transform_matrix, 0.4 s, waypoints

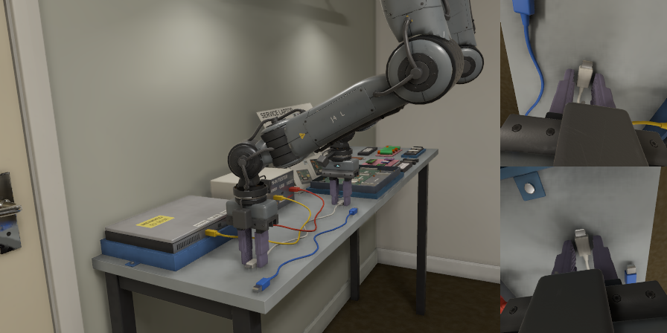R 276 -264 13, 0 0 -100, -100 1 0, 26. L 282 207 14, 0 0 -100, 100 -1 0, 26. Base. Camera -188 931 374, 53 -82 -19, -84 -53 -6
right matrix: -0.010 -1.000 -0.004 0.276 -1.000 0.010 0.001 -0.264 -0.001 0.004 -1.000 0.013; gripper: 0.026
left matrix: 0.008 1.000 -0.002 0.282 1.000 -0.009 -0.003 0.207 -0.003 -0.002 -1.000 0.014; gripper: 0.026
base: 0.000 0.000 0.000

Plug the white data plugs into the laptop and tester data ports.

right matrix: -0.011 -1.000 -0.002 0.276 -1.000 0.011 0.001 -0.264 -0.001 0.002 -1.000 0.013; gripper: 0.000
left matrix: 0.009 1.000 -0.002 0.281 1.000 -0.009 -0.003 0.207 -0.003 -0.002 -1.000 0.014; gripper: 0.001
